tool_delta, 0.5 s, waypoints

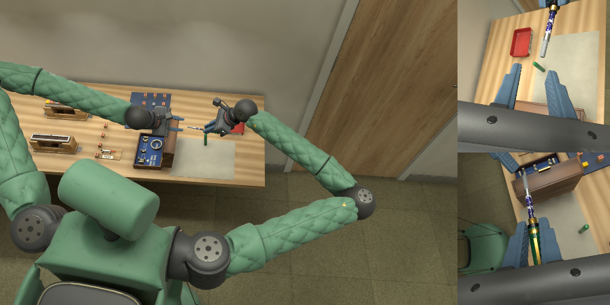R -15 1179 879, -67 73 12, 17 0 99, 15. L -125 1179 897, 68 63 37, -7 56 -82, 32. Camera 1482, 5 84 55, 100 -6 0

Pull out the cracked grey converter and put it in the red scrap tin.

R500501500500500500485 L527509518507507516500
